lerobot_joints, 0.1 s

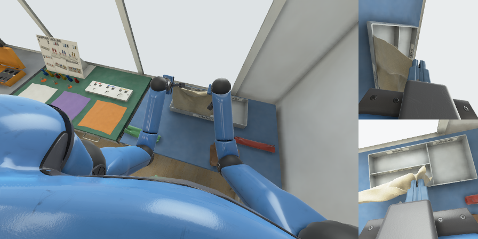R joints -23 27 96 -13 -89 19, 657 -26 309, 59 0 -80, 1 -100 0, 3. L joints 3 15 109 2 -77 88, 655 235 304, 73 0 -68, 68 0 73, 3. Torso joints 808. Base. Camera 95 20 897, 49 15 -86, 29 -96 0
{"right_j1.pos": -23.1, "right_j2.pos": 26.9, "right_j3.pos": 96.4, "right_j4.pos": -13.3, "right_j5.pos": -89.1, "right_j6.pos": 18.8, "right_grip.pos": 3, "left_j1.pos": 2.7, "left_j2.pos": 14.6, "left_j3.pos": 109.3, "left_j4.pos": 2.0, "left_j5.pos": -76.9, "left_j6.pos": 87.8, "left_grip.pos": 3, "t1.pos": 807.5, "forward.pos": 0.0, "left.pos": 0.0, "turn_left.pos": 0.0}

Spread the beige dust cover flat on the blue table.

{"right_j1.pos": -23.2, "right_j2.pos": 25.6, "right_j3.pos": 96.6, "right_j4.pos": -12.1, "right_j5.pos": -91.5, "right_j6.pos": 19.9, "right_grip.pos": 1, "left_j1.pos": 2.8, "left_j2.pos": 10.9, "left_j3.pos": 110.6, "left_j4.pos": 2.1, "left_j5.pos": -74.4, "left_j6.pos": 87.6, "left_grip.pos": 1, "t1.pos": 807.5, "forward.pos": 0.0, "left.pos": 0.0, "turn_left.pos": 0.0}
